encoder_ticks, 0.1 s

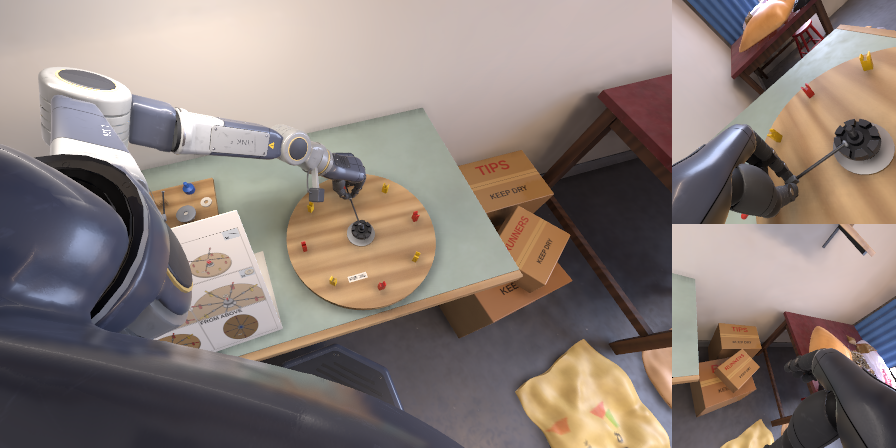R joints 91 85 -41 108 91 -102 14, 362 -401 1252, 0 0 -100, 100 0 0, 96, tips 15 -12 123, 21 106 124, 4 106 125, -13 107 122, -28 104 102. L joints 53 73 -124 80 -76 17 142, 502 184 835, 5 -3 -100, -64 77 -6, 0, tips 16 -37 125, 16 -55 126, 6 -45 65, -10 -42 58, -22 -41 53. Torso joints 662. Base. Head 25 62. Camera 91 27 1504, 42 20 -88, 42 -91 0
3085,3016,1578,3280,3079,887,2211,96,15,-12,123,21,106,124,4,106,125,-13,107,122,-28,104,102,2649,2878,639,2957,1185,2243,3665,0,16,-37,125,16,-55,126,6,-45,65,-10,-42,58,-22,-41,53,662,0,0,2048,2334,2753

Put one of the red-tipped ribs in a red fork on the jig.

3085,3016,1578,3280,3079,887,2211,96,15,-12,123,21,106,124,4,106,125,-13,107,122,-28,104,102,2647,2869,639,2949,1186,2241,3658,0,17,-46,122,17,-45,123,6,-45,65,-10,-42,57,-21,-40,53,662,0,0,2048,2332,2753
